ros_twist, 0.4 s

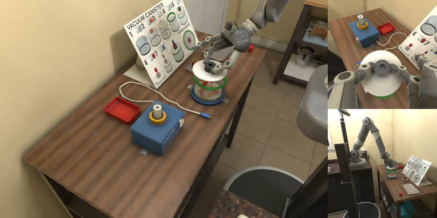R 502 -37 171, 46 56 -69, 79 -62 3, 37, tips 0 -32 175, 30 95 176, 0 28 177, -30 99 175. Base. Camera 246 751 776, 35 -59 -73, -86 -51 0

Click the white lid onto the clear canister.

twist: {linear: {x: -0.003, y: -0.039, z: -0.048}, angular: {x: -0.02, y: 0.01, z: -0.01}}
gripper: {position: 0.022}
thumb: {thumb_x: 0.000, thumb_y: 0.000, thumb_z: 0.000}
index: {index_x: 0.000, index_y: 0.000, index_z: 0.000}
middle: {middle_x: 0.000, middle_y: 0.000, middle_z: 0.000}
ring: {ring_x: 0.000, ring_y: 0.000, ring_z: 0.000}
cmd_vel: {linear: {x: 0.000, y: 0.000}, angular: {z: 0.000}}
